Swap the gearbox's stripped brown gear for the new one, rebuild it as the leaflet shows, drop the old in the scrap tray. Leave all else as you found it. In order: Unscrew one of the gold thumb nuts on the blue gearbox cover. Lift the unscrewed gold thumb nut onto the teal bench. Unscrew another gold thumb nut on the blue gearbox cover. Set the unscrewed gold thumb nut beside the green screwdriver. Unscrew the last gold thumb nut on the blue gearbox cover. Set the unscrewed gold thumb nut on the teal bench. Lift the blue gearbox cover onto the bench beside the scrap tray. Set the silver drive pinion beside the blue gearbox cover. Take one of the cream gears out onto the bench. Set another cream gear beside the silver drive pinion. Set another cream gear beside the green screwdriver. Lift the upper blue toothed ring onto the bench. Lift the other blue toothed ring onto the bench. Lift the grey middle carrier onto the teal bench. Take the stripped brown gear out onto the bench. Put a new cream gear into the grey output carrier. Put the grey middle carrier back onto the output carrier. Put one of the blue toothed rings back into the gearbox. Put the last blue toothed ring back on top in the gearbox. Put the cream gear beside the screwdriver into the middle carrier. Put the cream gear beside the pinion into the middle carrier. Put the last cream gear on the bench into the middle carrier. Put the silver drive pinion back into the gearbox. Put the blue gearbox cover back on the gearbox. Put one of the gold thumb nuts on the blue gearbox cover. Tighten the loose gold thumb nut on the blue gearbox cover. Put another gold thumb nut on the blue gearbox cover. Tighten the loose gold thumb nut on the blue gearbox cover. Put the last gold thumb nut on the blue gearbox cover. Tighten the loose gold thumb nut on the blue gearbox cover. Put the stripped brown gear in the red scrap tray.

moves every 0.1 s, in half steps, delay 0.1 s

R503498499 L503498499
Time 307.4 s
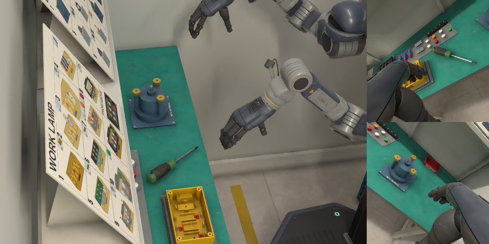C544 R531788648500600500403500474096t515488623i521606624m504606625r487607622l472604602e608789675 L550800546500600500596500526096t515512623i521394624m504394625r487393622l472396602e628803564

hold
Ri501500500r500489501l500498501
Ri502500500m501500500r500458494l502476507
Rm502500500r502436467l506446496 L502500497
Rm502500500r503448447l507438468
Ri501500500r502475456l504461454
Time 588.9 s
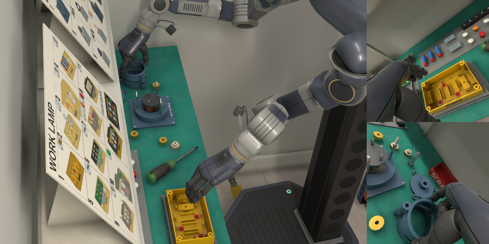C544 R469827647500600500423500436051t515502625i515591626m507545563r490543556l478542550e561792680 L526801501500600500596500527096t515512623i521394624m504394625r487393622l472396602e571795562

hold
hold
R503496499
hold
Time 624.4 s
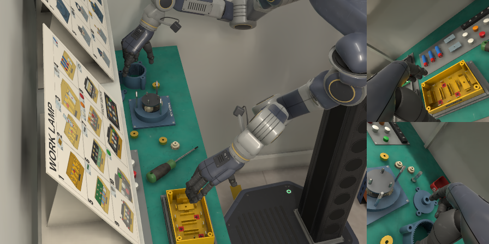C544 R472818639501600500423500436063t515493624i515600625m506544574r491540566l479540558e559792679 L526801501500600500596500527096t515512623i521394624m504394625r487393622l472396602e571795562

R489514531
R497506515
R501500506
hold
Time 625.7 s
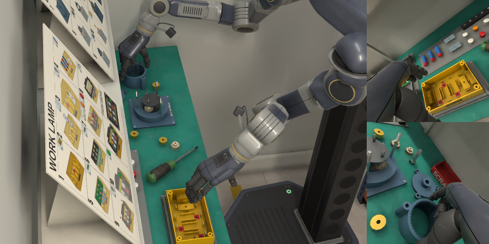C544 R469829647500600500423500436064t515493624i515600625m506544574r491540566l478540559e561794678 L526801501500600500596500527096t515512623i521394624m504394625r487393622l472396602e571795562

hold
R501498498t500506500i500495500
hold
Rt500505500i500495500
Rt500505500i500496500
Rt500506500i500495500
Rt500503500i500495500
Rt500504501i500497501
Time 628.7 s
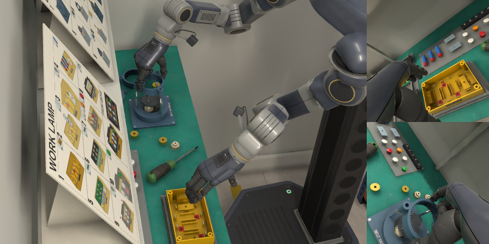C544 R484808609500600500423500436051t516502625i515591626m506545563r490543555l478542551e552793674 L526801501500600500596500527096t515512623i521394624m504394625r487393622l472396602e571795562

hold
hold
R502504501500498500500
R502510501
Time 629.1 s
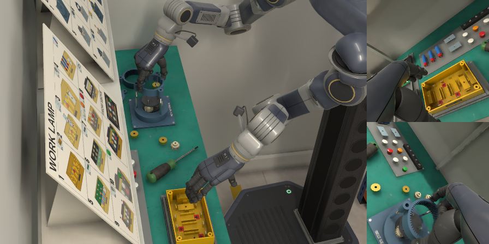C544 R484808609500600500423500436051t516502625i515591626m506545563r490544555l478542551e552793674 L526801501500600500596500527096t515512623i521394624m504394625r487393622l472396602e571794562

R502514501
R503516499
R503526499
R503536499
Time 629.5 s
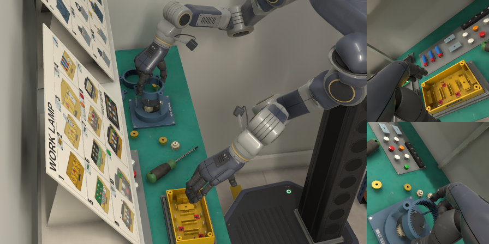C544 R484812609501600500423500436051t516502625i515591626m506545563r490544555l478542551e555795673 L526801501500600500596500527096t515512623i521394624m504394625r487393622l472396602e571794562

R501540498
R503542499
R503542499t500520500
R503540499e520510492
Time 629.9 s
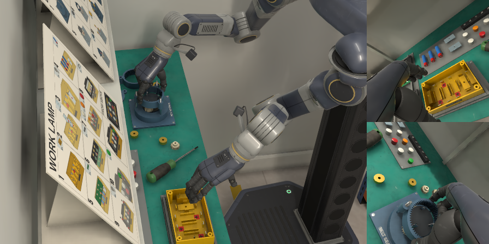C544 R484822609501600500423500436051t516502625i515591626m506545563r490544555l478542551e560798670 L526801501500600500596500527096t515512623i521394624m504394625r487393622l472396602e571794562

R503526499
R503512499
R503504499
hold
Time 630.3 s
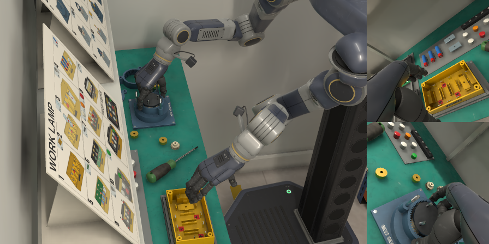C544 R484828609501600500423500436051t516502625i515591626m506545563r490544555l478542551e563800669 L526801501500600500596500527096t515512623i521394624m504394625r487393622l472396602e571794562

hold
Rt500510500i500490500
R501496498t501500500i500499500
R501482498t500498500i500501500
R503460499t500497500i500503500
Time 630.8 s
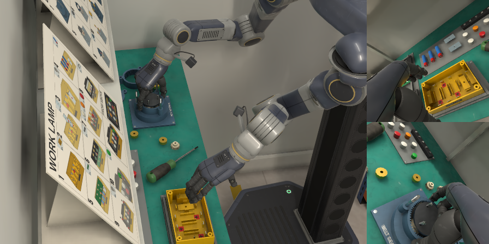C544 R484827609501600500423500436053t516501625i515592625m506545563r490544555l478542551e563800669 L526801501500600500596500527096t515512623i521394624m504394625r487393622l472396602e571794562

R502434501t499497500i500504500
R500418507t500496500i500505500m500499503r500499502l500499501
R489424531t500496500i500504500m500500506r500496504l501498505
R478446558t500497500m500500506r500499505l500499503e478466536
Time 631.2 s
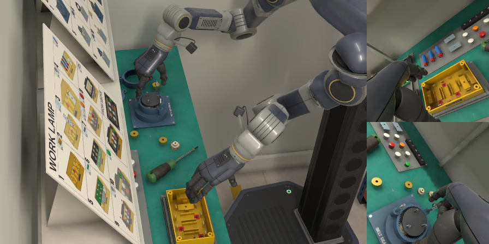C544 R483813611500600500423500436059t516497625i515598626m506544564r490543556l478541552e557796672 L526801501500600500596500527096t515512623i521394624m504394625r487393622l472396602e571794562

R471490579t499498500i500501500m500500506r500499503l501499505e505480532
R469528587m500499505r500500506l501499504e524496518
R469542583m500499504l501499504e525502509
R473540573m500500503r500499505e519500508
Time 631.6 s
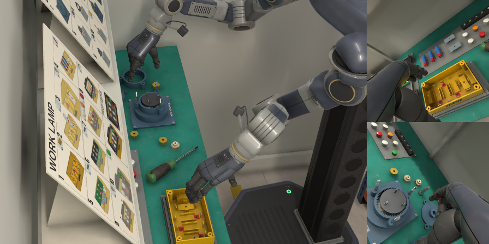C544 R477813628501600500423500436063t515494625i515599625m506544572r490541563l479539558e557792678 L526801501500600500596500527096t515512623i521394624m504394625r487393622l472396602e571795562

R479536561l500500501e512500508
R480532552m500500501
R482532548
R486532543
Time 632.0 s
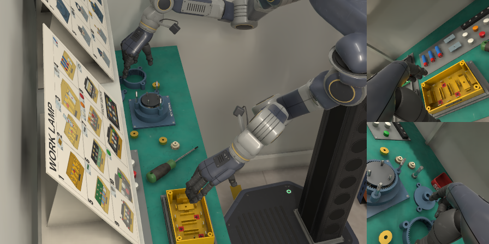C544 R472820640501600500423500436063t515494625i515599625m506544574r490540566l479539559e560792679 L526801501500600500596500527096t515512623i521394624m504394625r487393622l472396602e571795562

R489532531
R495528518
R498516506
R502504501
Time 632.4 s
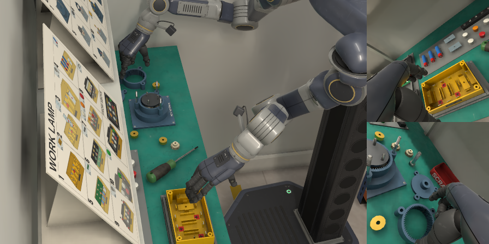C544 R469828647501600500423500436063t515494625i515599625m506544574r490540566l479539559e561793679 L526801501500600500596500527096t515512623i521394624m504394625r487393622l472396602e571795562

hold
hold
R501510498
R501524498502502501500
R504532498
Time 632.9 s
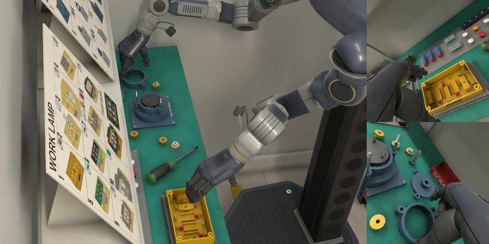C544 R469829648500600500423500436063t515494625i515599625m506544574r490540566l479539559e561793679 L526801501500600500596500527096t515512623i521394624m504394625r487393622l472396602e571795562

R503532499
R503520499
hold
hold
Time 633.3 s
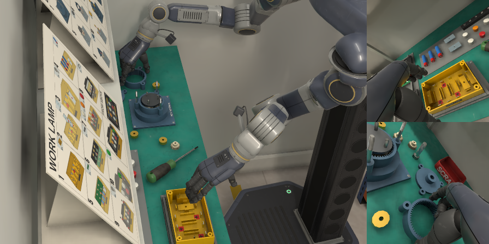C544 R469835647500600500423500436063t515494625i515599625m506544574r490540566l479539559e562795676 L526801501500600500596500527096t515512623i521394624m504394625r487393622l472396602e571795562

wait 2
Rt500503500i500496500
Rt500504500i500495500
hold
Rt500503500i500496500
Rt500503500i500496500
Rt500503500i500496500
Rt500503500i500501500
Rt500501500
Rt500505501i500492501m500500499r500500499
Rt500513501i500484501m500500497r500500497l500500498
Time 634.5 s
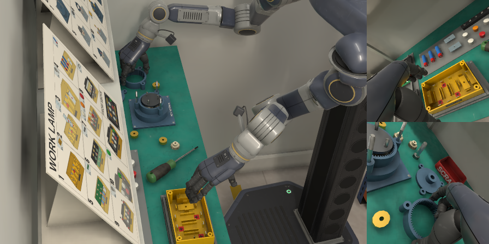C544 R469835647500600501423500436053t515501625i515594625m506543574r490540566l479539559e562795676 L526801501500600500596500527096t515512623i521394624m504394625r487393622l472396602e571795562

R501496498t501519500i501478500l501500497
R503482499m500500497r500500497e496490509
R503462499m500500497r500500497l501501497e492486516
R501434498t500518500i501481500m500500497e487480520
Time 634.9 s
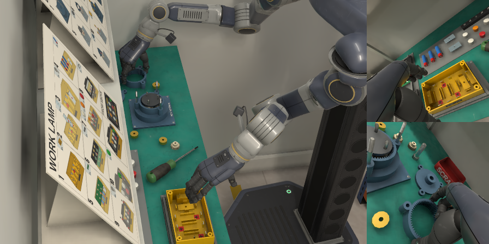C544 R469833647500600501423501436050t516502625i515591626m506544571r491540563l479539556e562795677 L526801501500600500596500527096t515512623i521394624m504394625r487393622l472396602e571794562

R503412495m500500497r500500497l500500498e480474523
R509402479m500500497r500500497l500500498e478472522
R518408459e476476518
R528434432m500500497r499501497l500501498e481490504
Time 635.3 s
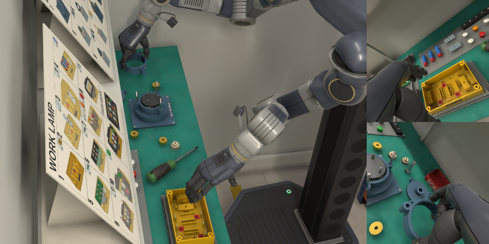C544 R470815645500600501423500436050t515502625i515591626m506544567r491540559l479540554e559790681 L526801501500600500596500527096t515512623i521394624m504394625r487393622l472396602e571794562

R536462413e488504489
R541484402498498499500m500500497l500501498e489514481
R541494402e488516478
R539498406m500501498r500502499l500501499e485514476
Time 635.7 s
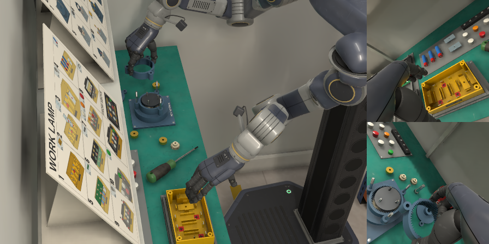C544 R477808626500600500423500436050t515502625i515591626m506544564r490541557l479541552e556790680 L526801501500600500596500527096t515512623i521394624m504394625r487393622l472396602e571794562

R533496418e484510477
R525496440e485506483
R519498460
R511496481
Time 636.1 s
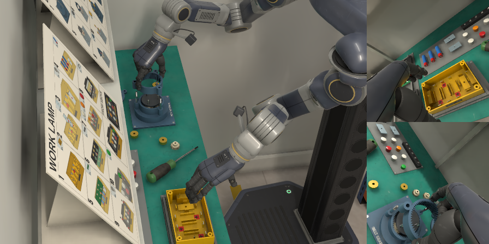C544 R483808610500600500423500436051t515502625i515591626m506545563r490542556l478542551e553792675 L526801501500600500596500527096t515512623i521394624m504394625r487393622l472396602e571794562

R504496493
hold
hold
R501502498
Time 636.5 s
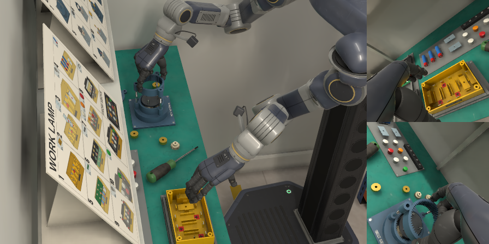C544 R484808609500600500423500436051t515502625i515591626m506545563r490542556l478542551e552793674 L526801501500600500596500527096t515512623i521394624m504394625r487393622l472396602e571794562

R501508498
R503512499
R503516499
R503524499
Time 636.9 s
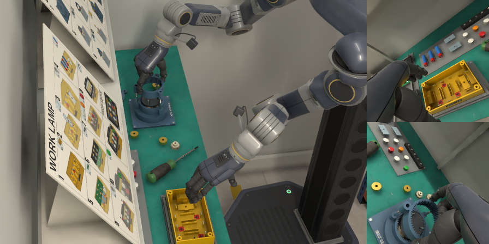C544 R484811609500600500423500436051t515502625i515591626m506545563r490542556l478542551e554794674 L526801501500600500596500527096t515512623i521394624m504394625r487393622l472396602e571794562

R503532499
R503536499
R503534499
R503524499
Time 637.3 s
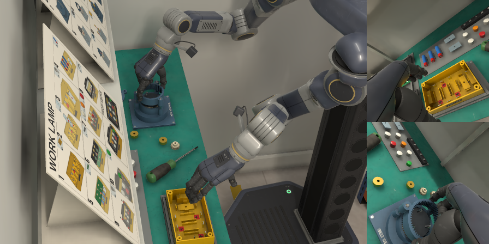C544 R484819609500600500423500436051t515502625i515591626m506545563r490542556l478542551e558797672 L526801501500600500596500527096t515512623i521394624m504394625r487393622l472396602e571794562

R501512498
hold
R503498499
hold
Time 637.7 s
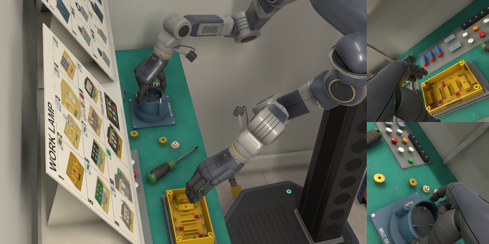C544 R484822609500600500423500436051t515502625i515591626m506545563r490542556l478542551e560798670 L526801501500600500596500527096t515512623i521394624m504394625r487393622l472396602e571794562

hold
R503498499t500509500i500491500
R503496499500502500500t501500500i500500501
R503486499t500499500i500502500e490492508
R501476498500498500500t500497500i500503500
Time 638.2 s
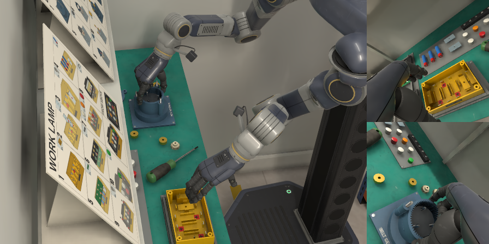C544 R484821609500600500423500437053t516501625i515592626m506545563r490542556l478542551e560798670 L526801501500600500596500527096t515512623i521394624m504394625r487393622l472396602e571794562

R503474499t499496501i500503500
R503476499t500495500i500505500m500499503r500499502l500499501
Rt500497500i500504500m500499507r500497503l501497503
Rt500498499i500503499m500498507r500499506l500499504
